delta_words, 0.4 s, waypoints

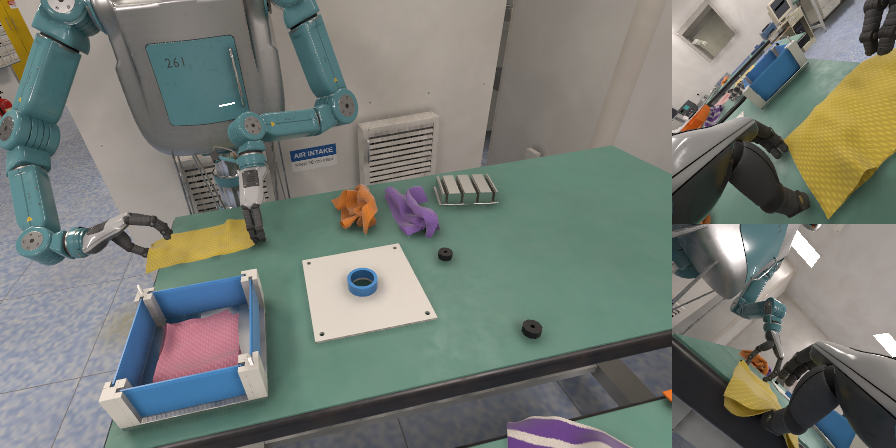R -430 476 649, 76 64 12, 63 -77 10, 48, tips 15 15 124, 21 79 125, 5 78 125. L -222 489 702, 0 100 1, -18 -1 98, 62, tips 15 -8 124, 21 -86 125, 4 -85 125. Base. Camera 503, -5 57 82, 100 8 0

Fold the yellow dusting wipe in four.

R left 4 down 1 near 1 close 12t500506500i500493500m500494500 L right 0 close 1t500499500i500500500m500500500
